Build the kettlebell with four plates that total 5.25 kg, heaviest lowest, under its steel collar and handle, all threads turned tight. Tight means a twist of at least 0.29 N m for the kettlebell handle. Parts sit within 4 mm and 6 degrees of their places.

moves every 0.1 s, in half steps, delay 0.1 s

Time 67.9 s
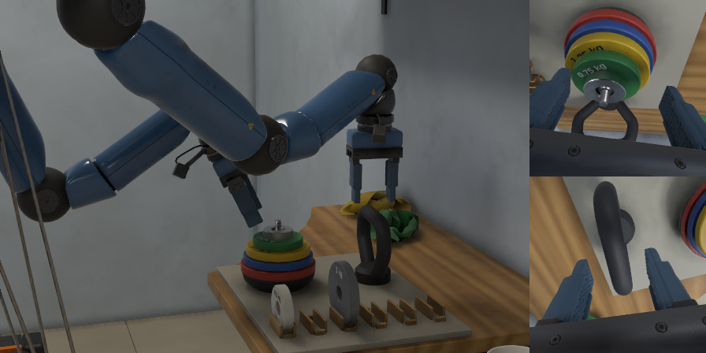C512 R550601651500600500402500482056e497563594 L493608650542591500499501600094e401592627

L400510527498524500500
L402510527498524500500
L408508525498522498500
L415508522498520500500
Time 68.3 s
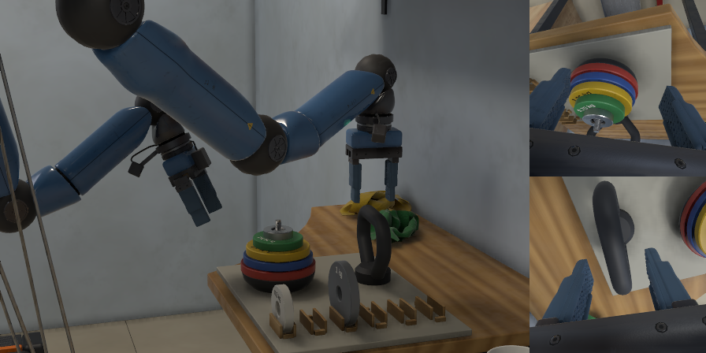C512 R550601651500600500402500482056e497563594 L471609655543590491517502599094e386596625

L435508517498514500500
L461504511498508500500
L482502505
L496500502502502500500
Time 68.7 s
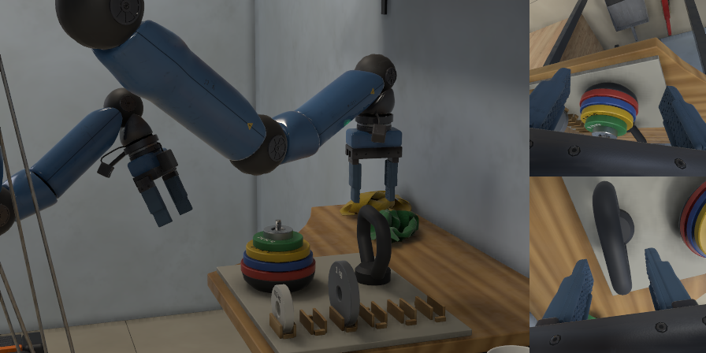C512 R550601651500600500402500482056e497563594 L456611659542589484528504596094e378597623

L500500500
hold
hold
hold
R500500500
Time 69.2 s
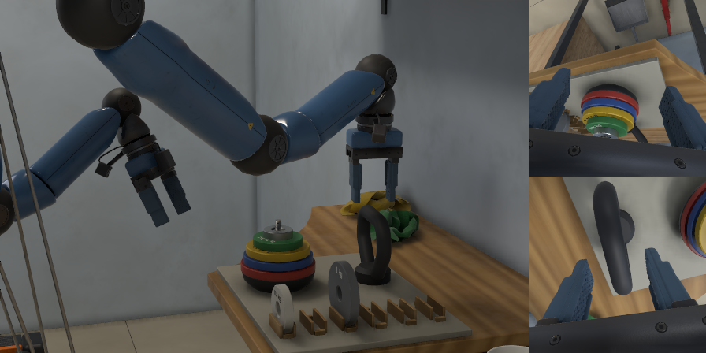C512 R550601651500600500402500482056e497563594 L456611659542589485529503596094e378597623

R502502500 L500502500
hold
L498500500
hold
hold
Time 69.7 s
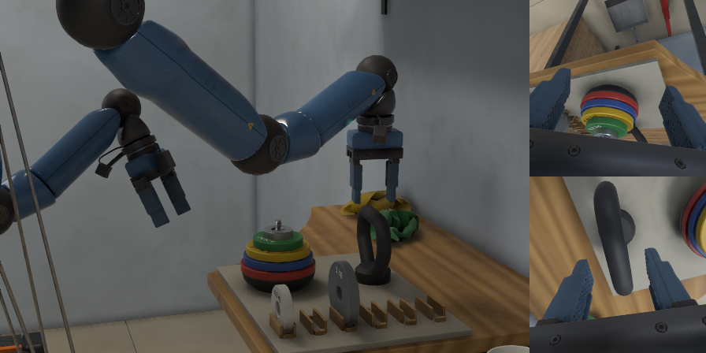C512 R550601651500600500402500482056e497563594 L456611660542589485529503596094e378597623

R500512500
R500528502
R500548502
R500562502
